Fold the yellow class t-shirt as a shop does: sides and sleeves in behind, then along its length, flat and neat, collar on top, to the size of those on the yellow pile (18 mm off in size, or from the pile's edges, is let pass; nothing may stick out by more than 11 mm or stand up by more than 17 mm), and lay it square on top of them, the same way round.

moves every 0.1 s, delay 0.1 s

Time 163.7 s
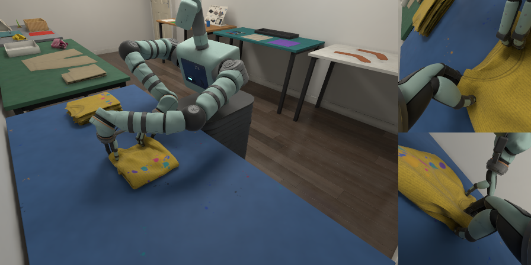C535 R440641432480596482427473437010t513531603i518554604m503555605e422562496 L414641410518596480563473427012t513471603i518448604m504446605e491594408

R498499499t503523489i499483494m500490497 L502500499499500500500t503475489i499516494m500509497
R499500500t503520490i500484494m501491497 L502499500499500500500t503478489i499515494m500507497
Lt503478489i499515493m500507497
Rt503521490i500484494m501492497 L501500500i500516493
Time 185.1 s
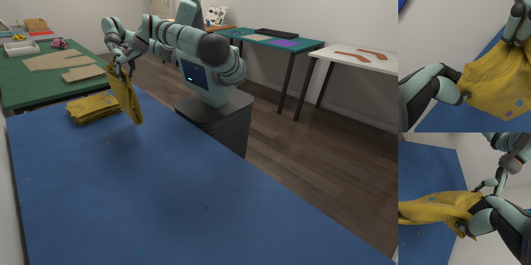C535 R408576472472587460564486425000t517537603i514551605m503547605e388561573 L430573444494600496580507559000t510464603i520454604m502451605e507537409

R496498505500495501500 L502498509500494500500
R497498504500495501500t500524487 L502498508500495500500
L502498505
L502498501500499500500
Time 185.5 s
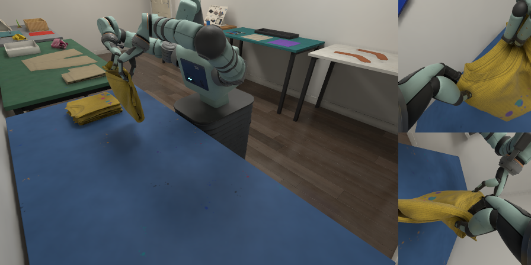C535 R406576473474587458569486429000t518537603i514552605m503547605e388562575 L430573447495600495576507564000t510464603i520454604m502451605e505534412

hold
Ri503478491
hold
Ri503478490
hold
R502498500
hold
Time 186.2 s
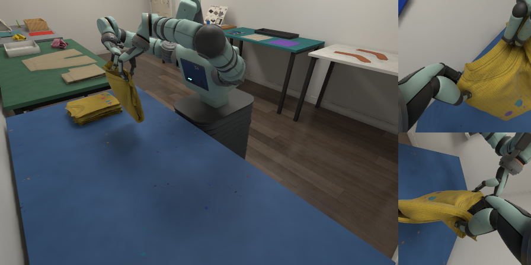C535 R407576473474587458569486429000t518537603i515551606m503547605e388562575 L430573447495600495576507565000t510464603i520454604m502451605e505534412

R502499500
hold
hold
hold
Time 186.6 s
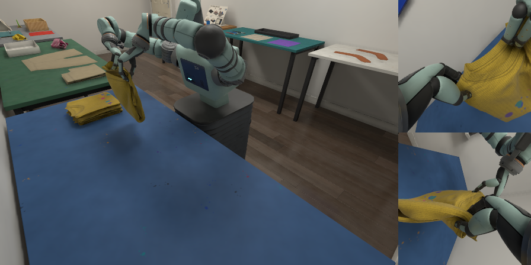C535 R407576473474587458569486429000t518537603i515551606m503547605e388562575 L430573447495600495576507565000t510464603i520454604m502451605e505534412

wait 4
B500498500
B500490500
B499479500
L498498504500500500500 B499466500
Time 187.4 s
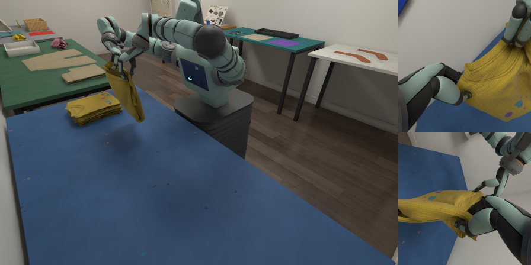C535 R406576474474587458569487429000t518537603i515551606m503547605e387562576 L430573448494600496576507565000t510464603i520454604m502451605e504534414

B499456500
B498447499
B498441499
B498438500
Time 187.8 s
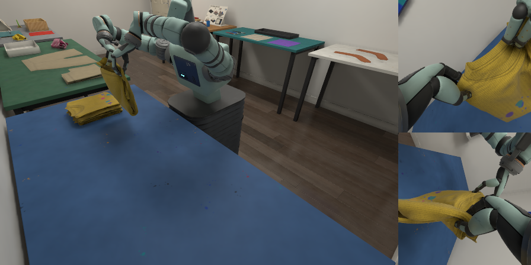C535 R392576492474587458569486429000t518537603i515551606m503547605e372562597 L416573466495600496576507565000t510464603i520454604m502451605e488534434

B498438500
B498441499
B498446499
B498452500
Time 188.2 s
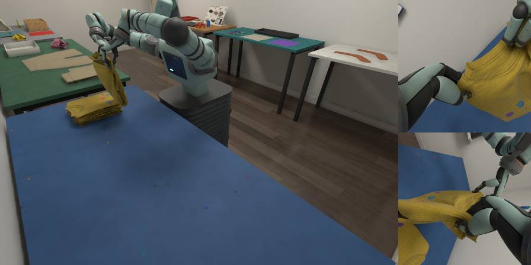C535 R376576514474587458569486429000t518537603i515551606m503547605e356562618 L399573488495600495576507565000t510464603i520454604m502451605e473534455

B499462500
B499474500
B499486500
hold
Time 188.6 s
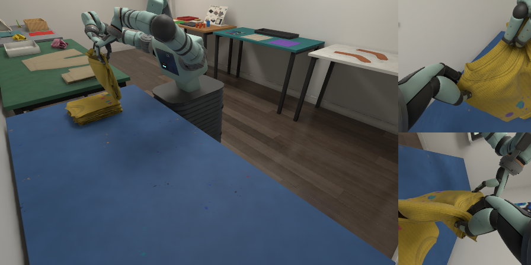C535 R367576527474587457569486429000t518537603i515551606m503547605e348562627 L390573500495600495576507565000t510464603i520454604m502451605e466534465

hold
hold
hold
hold
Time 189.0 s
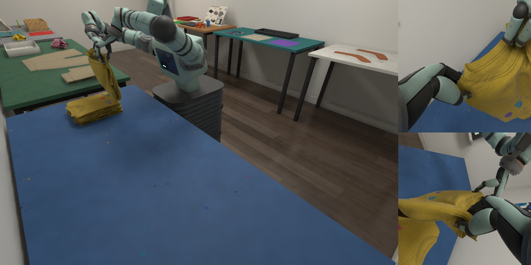C535 R368576525474587458569486429000t518537603i515551606m503547605e349562628 L391573499494600496576507565000t510464603i520454604m502451605e465534465

hold
hold
hold
hold
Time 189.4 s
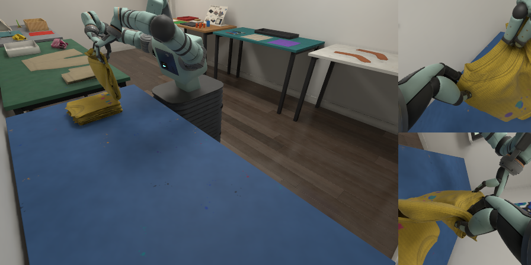C535 R367576526474587458569486429000t518537603i515551606m503547605e349562628 L391573500495600496576507565000t510464603i520454604m502451605e465534465

hold
hold
R500500501500499500500 L501500501500499500500
R499501501500497501500 L502501502500497500500
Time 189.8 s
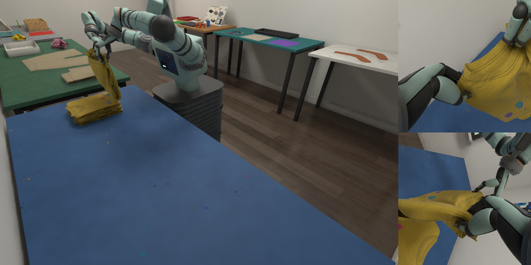C535 R367576526474587458569486429000t518537603i515551606m503547605e349562628 L391573500495600496576507565000t510464603i520454604m502451605e465534465

R498502500500497501500 L502502503500497500500
R498503500500497500500 L501502503500497501500
R498504500500496500500 L501502503500496501500
R498504501500496500500 L502503504500496500500
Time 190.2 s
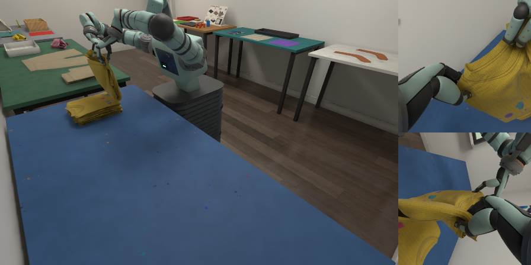C535 R366578526476587456573486434000t518537603i515551606m503547605e348564627 L391575501494600495572507569000t510464603i520454604m502451605e464532467

R497505501500496500500 L502503504501496500500
R497505500500496500500 L501503504501496500500
R497505500500496500500 L501503504500496500500
R497505500500496500500 L501503504500496500500
